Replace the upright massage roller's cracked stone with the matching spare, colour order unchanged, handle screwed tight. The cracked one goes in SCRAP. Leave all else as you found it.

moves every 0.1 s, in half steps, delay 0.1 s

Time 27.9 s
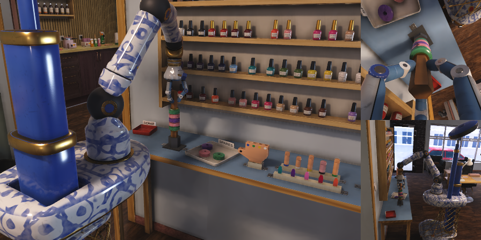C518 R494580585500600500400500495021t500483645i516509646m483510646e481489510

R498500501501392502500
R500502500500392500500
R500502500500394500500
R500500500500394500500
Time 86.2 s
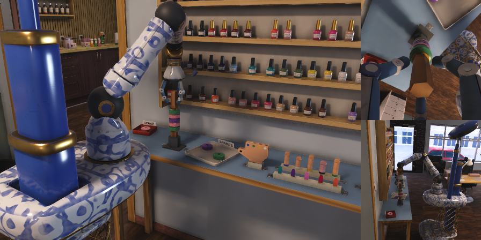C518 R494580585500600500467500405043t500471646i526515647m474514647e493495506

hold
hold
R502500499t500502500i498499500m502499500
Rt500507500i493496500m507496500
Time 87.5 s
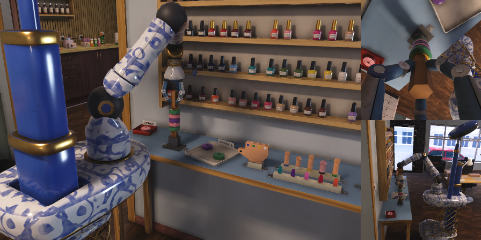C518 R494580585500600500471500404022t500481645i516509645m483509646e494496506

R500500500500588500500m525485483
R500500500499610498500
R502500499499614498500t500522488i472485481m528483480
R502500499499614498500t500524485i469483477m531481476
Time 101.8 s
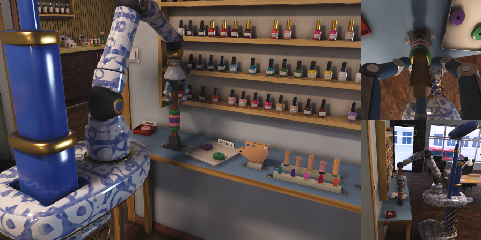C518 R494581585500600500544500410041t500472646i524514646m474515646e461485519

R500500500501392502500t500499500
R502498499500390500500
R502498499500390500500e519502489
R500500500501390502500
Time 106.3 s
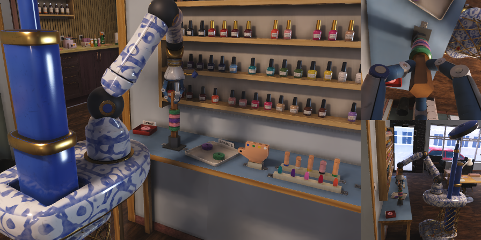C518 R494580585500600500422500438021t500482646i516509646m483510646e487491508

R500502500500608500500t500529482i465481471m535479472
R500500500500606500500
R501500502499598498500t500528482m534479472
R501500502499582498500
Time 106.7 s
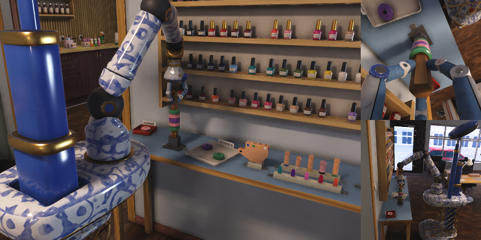C518 R494581585500600500401500512021t500483645i516509646m483510646e481489510

R500500500500564500500
R500500500500550500500
R500500500500536500500t500523487i470484478m529481479
Rt500520489i474486482m525483483
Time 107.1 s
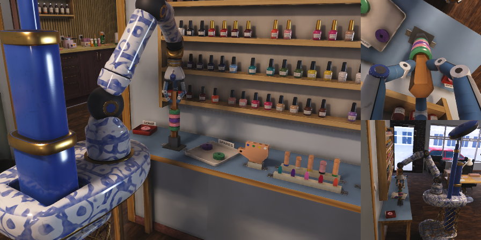C518 R494581585500600500419500559021t500483645i516509646m483510646e477487511

hold
R503500501499500498500
hold
Rt500522488i472485480m527482481
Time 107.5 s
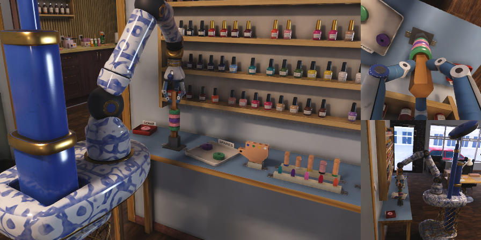C518 R494581585500600500424500565021t500482646i516509646m483510646e477487512

R500500500500524500500t500526485i467483475m531480476
R500502500500568500500t500529482i465481471m534478472
R500500500500600500500
R503500501499612498500
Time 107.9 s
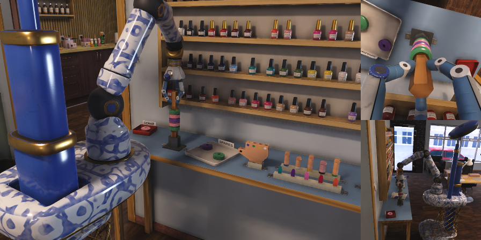C518 R494581585500600500440500580021t500483645i516509646m483510646e475487512

R503500501499614498500
R502500499499612498500
R502500499499602498500i463483471m532477473
R500500500499586498500i462485470m530475473e492498501
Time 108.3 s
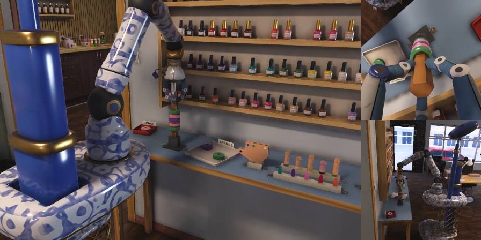C518 R494581585500600500518500598021t500483645i518506646m485512645e471486514

R500500500502568499500i460486470m527474474
R501500502502556499500
R501500502499540498500i459488470m527473474
hold
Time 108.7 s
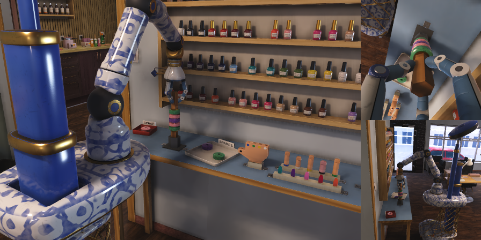C518 R494581585500600500565500576021t500482646i519505646m487513645e469485515

Rm526471474
hold
R503500501500502500500i458490469m525470473
R503500501500522500500
R503500501502556499500
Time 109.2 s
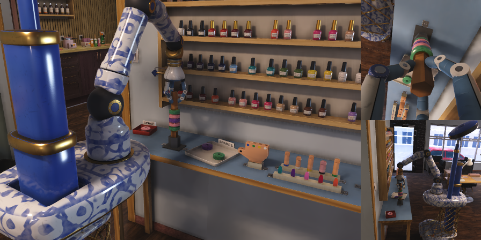C518 R494581585500600500571500571021t500482646i519505646m487513645e469485515

R501500502501562497500
R501500502499536498500t501529482i458491469m525469473
hold
hold
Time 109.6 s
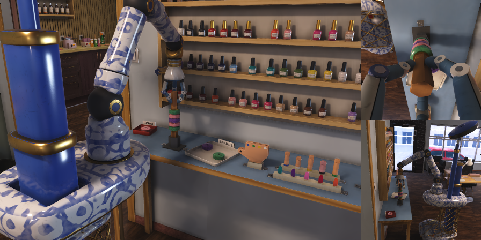C518 R494581585500600500589500545021t500482646i519505646m487512645e467485516

R503500501500538500500t501529482i457492470m524468473
R503500501499566498500
R503500501499552498500t501529482i457493469m524467472
Rt501529482i456494469m523466472
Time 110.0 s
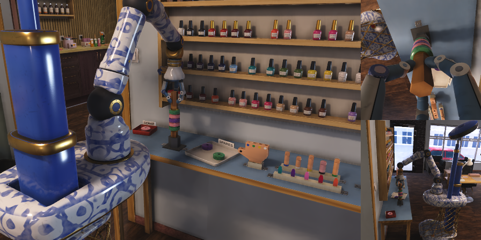C518 R494581585499600500597501524021t500482646i519504646m487513645e466485516

R503500503502508499500t502529482i456495470m523464472
Rt502529482i456496470m522464472
Rt502529482m522463472
R503500503499508498500t502529482i455497470
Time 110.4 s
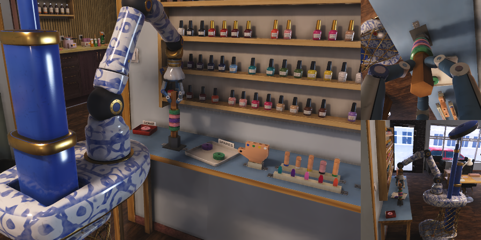C518 R494581585500600500599500515022t500482646i519504646m487513645e466485516

R503500503499528498500t502529482
R503500503500546500500t502529482i455498470m521462471
R505500502500538500500t502529482m521461471
Rt502529482i455499470
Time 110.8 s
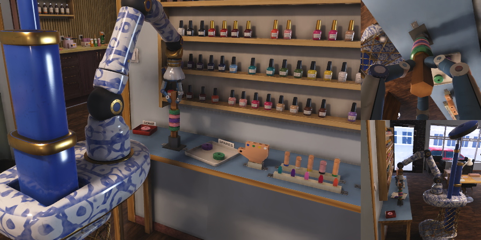C518 R494581585499600500600501500022t500482646i519504646m487513645e465485517

Rt502530482i454500470
Rt502530482
R505500502499508498500t503530482i454501469
R505500502499516498500t503530482
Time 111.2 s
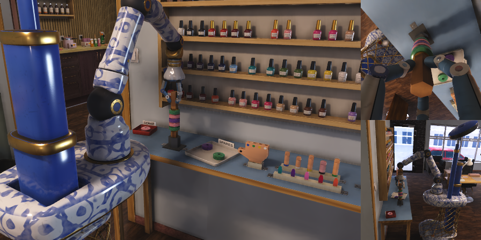C518 R494581585499600500600501494022t500481646i519504646m488514645e465485517

R505500502502522499500t503530482i453501469
R505500502502518499500t503530482m520460471
Rt503530482
R505500502499508498500t503530481
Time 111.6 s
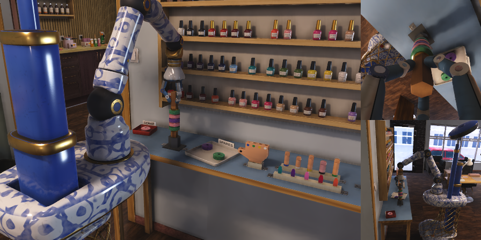C518 R493581585499600500599501486022t500481646i519503646m488515645e465485517

Rt503531481
Rt503530481i460503473
Rt502524487i468503481m524467477
R500498491t501508496i488500495m510490495
R500496491t500499500i501500500m501500500
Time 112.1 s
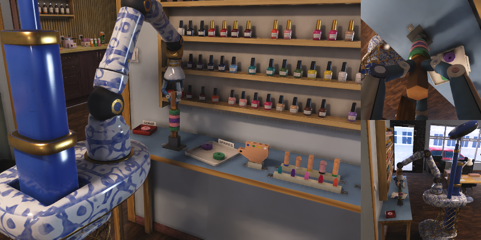C518 R494581586500600500599500484020t500481646i512502644m482513646e465485518

Rt500499500i501501500m499500500
Rt500499500i500502500m498500500
Rt500499499i500502499m497500500
R501496497t500496499i503506499m494502500
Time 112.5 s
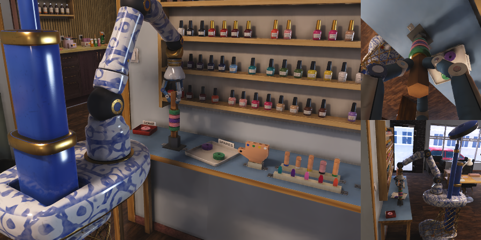C518 R494580585500600500598500483027t500477647i517502645m481515646e465485517

R501484497t500489499i512512500m489504500
R499468498t500482499i519517500m486506500
R497444499502498499500t500481500i520517501m484507500
R497428497507498497500t500488501i513510501m488505500
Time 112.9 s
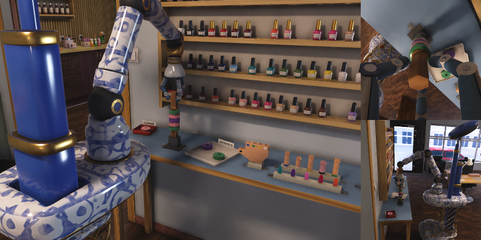C518 R494577585500600500598500483049t500466646i527513645m472518646e464484516

R497424493516500491500i506504501m494503500
R494428487525500487500i501501501
R488432479530500484500m499500500
R484434468530500484500
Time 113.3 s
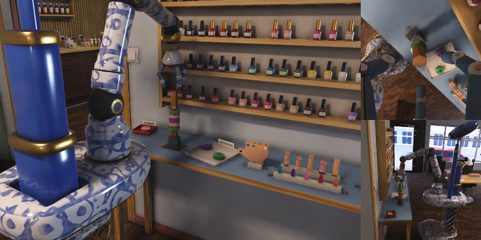C518 R494562584506599512598496483075t500454647i540523646m461523646e456479505

R474440450527500486500
R466450439523500488500
R469466446514500492500
R479482463507500497500
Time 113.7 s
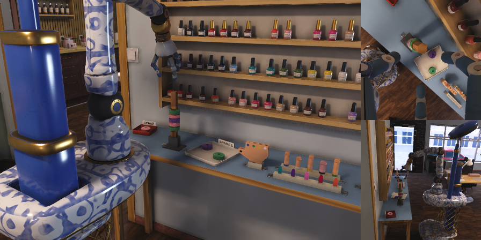C518 R489549575517593532598489481075t500454647i539523647m461523646e440475485

R492496482
hold
R500500500
hold
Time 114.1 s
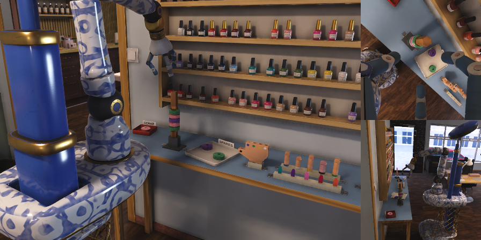C518 R486547569518592535597488481075t500454647i539523647m461523646e435476478

hold
hold
hold
hold
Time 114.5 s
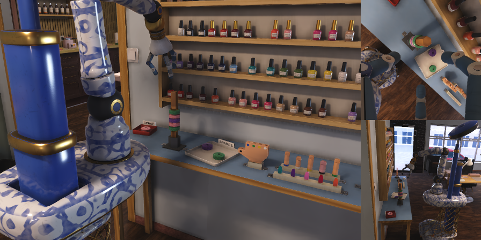C518 R486547570518592535597488481075t500454647i539523647m461523646e435476478

hold
hold
hold
hold
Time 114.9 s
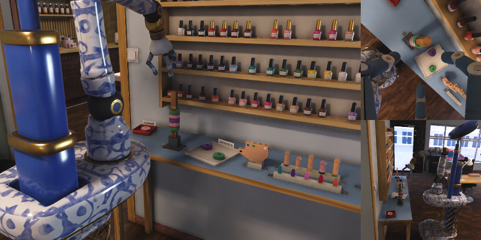C518 R486547570518592534597488481075t500454647i539523647m461523646e435476478

done
